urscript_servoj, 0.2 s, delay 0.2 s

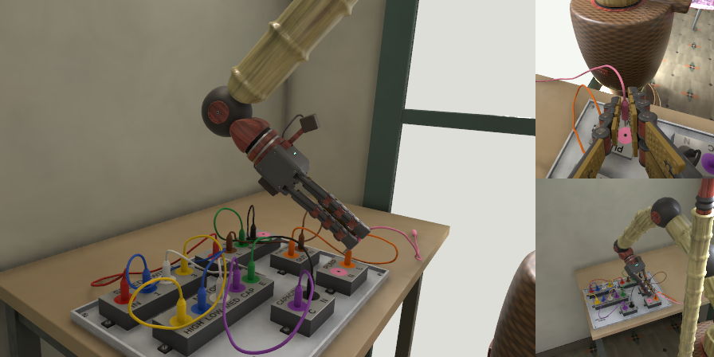R joints -29 35 14 90 1 92 1, 393 204 108, -69 -37 -62, -47 88 0, 10. Torso joints 140. Camera 107 737 316, 65 -73 -22, -74 -67 6
servoj([-0.5024, 0.6179, 0.2383, 1.5709, 0.0110, 1.6124, 0.0126])
rq_move(236)
set_torso([0.140])

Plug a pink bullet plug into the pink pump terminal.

servoj([-0.5069, 0.6450, 0.2479, 1.5582, 0.0166, 1.5966, 0.0072])
rq_move(255)
